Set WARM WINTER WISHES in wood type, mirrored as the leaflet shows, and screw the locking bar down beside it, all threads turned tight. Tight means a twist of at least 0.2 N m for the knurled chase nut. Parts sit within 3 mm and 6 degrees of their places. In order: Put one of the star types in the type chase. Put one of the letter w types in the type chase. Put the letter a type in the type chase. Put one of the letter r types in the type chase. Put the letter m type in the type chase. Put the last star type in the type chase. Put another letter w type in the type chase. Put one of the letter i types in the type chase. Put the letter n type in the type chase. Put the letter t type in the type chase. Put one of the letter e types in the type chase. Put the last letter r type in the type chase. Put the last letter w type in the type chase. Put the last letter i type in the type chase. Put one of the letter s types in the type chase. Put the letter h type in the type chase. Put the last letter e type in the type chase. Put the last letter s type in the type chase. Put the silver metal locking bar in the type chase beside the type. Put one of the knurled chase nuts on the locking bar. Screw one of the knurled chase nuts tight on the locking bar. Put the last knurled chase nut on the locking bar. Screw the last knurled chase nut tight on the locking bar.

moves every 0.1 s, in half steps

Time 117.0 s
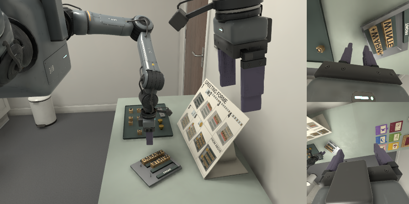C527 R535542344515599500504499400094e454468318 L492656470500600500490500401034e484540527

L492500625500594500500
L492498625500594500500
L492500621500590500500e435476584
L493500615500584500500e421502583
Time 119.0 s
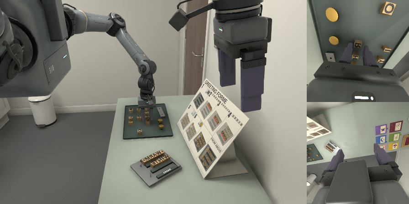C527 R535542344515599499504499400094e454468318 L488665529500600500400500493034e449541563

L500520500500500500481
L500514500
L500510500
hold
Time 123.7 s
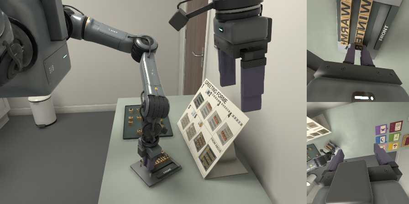C527 R535542344515599499504499400094e454468318 L490664434494599510558512419021e489555488

L500510504483500489500
L500508504487500491500
L500506502
L500502502498500498500
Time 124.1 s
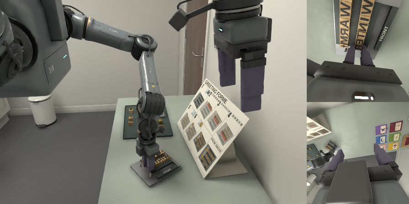C527 R535542344515599500504499400094e454468318 L491666434500600500558500418021e488556496

hold
hold
L500500500500500500510
L500500500500500500507
hold
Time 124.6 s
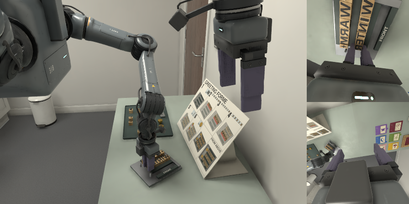C527 R535542344515599499504499400094e454468318 L491666435500600500558500418021e488556497

hold
hold
hold
hold
hold
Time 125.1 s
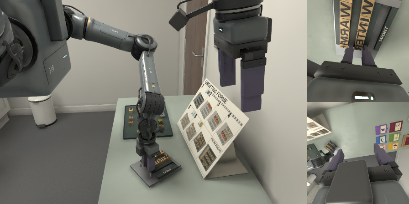C527 R535542344515599499504499400094e454468318 L491666435500600500558500418028e488556497

L500492500
L500480502500500500506
L497466514500506500500
L492458533500516500500
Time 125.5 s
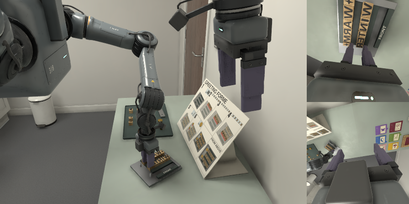C527 R535542344515599499504499400094e454468318 L490660437501600500555499416033e489553499

L486466569500528500500
L478480600500538502500e492460587
L474490618500546502500e482458595
L472496622500554500500e470462602
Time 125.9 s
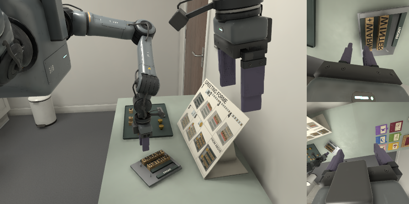C527 R535542344515599500504499400094e454468318 L485656459500600500526500403034e487544517

L470500626500560500500e451480613
L470502626500564500500e430496623
L470502626500568500500e412502622
L472500624500568500500e397502615
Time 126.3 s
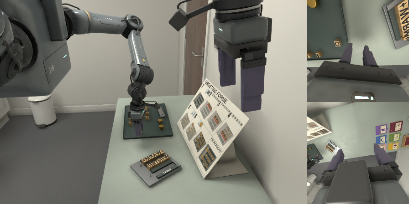C527 R535542344515599500504499400094e454468318 L479656487500600500477500403034e472542543

L472500626500570500500e387496605
L472500628500572500500e382490590
L470502628502570500500e382486574
L472502626502568500500e384482562
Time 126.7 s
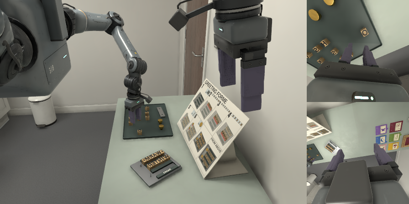C527 R535542344515599500504499400094e454468318 L472656516500600500431500428034e446540564

L472500626500568500500e385482547
L472500624500564500500e396478535
L472500622500558500500
L475502614500552500500
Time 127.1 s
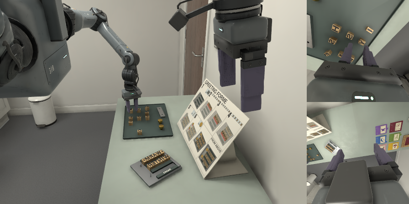C527 R535542344515599500504499400094e454468318 L466656543500600500406500467034e423535572

L478506598500544500500
L483512579500534500500
L488518559500524500500
L491522541502516500500
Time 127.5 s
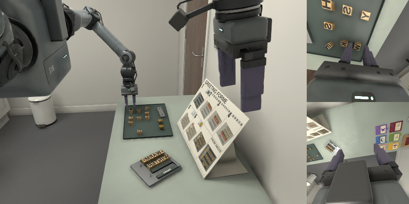C527 R535542344515599500504499400094e454468318 L462659560500600500401500489034e415534573

L495522520502510500500
L499520508
L502512502500502500500
L500506500
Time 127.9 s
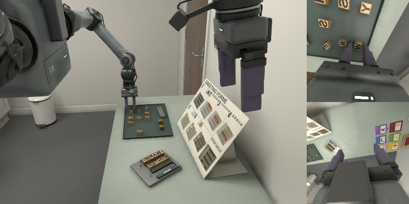C527 R535542344515599499504499400094e454468318 L462663561500600500400500493034e417535573

hold
hold
hold
L500506500
L500514500
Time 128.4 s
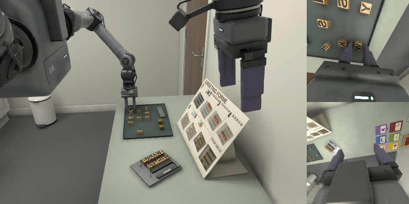C527 R535542344515599499504499400094e454468318 L462664561500600500400500493034e417535573

L500520500
L500520500500498500481
L500516500
L500510500
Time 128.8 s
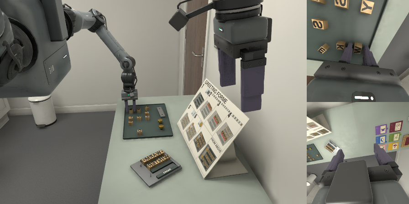C527 R535542344515599499504499400094e454468318 L462668561500600500400500492034e420537572

hold
L500500500
hold
hold
L500500500500500500491
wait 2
L500490500
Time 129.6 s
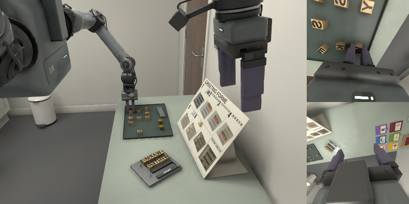C527 R535542344515599499504499400094e454468318 L462668561500600500400500492021e421537572

L500478500
L502462500500498498500
L503450490500494500500
L516452465500484500500
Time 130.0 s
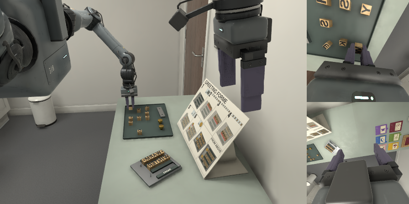C527 R535542344515599500504499400094e454468318 L462660560501600500400501490021e415534573

L530464436500474498500
L542478409500464498500
L547490391500456498500
L551496385502448498500
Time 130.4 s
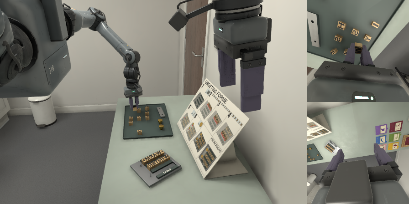C527 R535542344515599499504499400094e454468318 L471655542502600501407502464021e423535572

L551498387502444498500
L551498387502440496500e606524461
L551498385502436496500e609526451
L553498386504434498500
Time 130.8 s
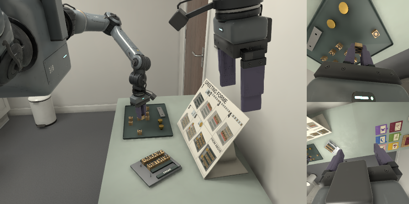C527 R535542344515599499504499400094e454468318 L482654516504600504432505427021e446541564

L551498387504434498500
L551496387504434498500
L549498387504432498500
L549498385504434500500e587528394
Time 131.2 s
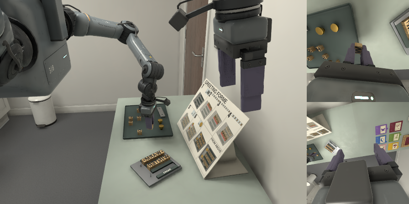C527 R535542344515599499504499400094e454468318 L494654490502600508477508403021e468550545

L547498385504436500500e585508384
L549496387504438500500e580488375
L549496387504440500500e568482369
L549496391504446500500e550488375
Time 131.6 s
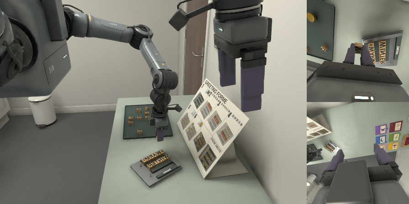C527 R535542344515599499504499400094e454468318 L504653465497599511524512404021e486549517

L543498397502454500500e531504386
L534504412502462500500e516510401
L529512428502470500500e510502409
L523518446500480500500e504506432
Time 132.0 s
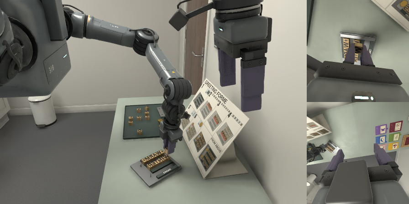C527 R535542344515599499504499400094e454468318 L513654445493599512551514415021e491550494

L516520465500488500500e497512454
L507522484500492500500e496514472
L504518494500496500500
L502512500
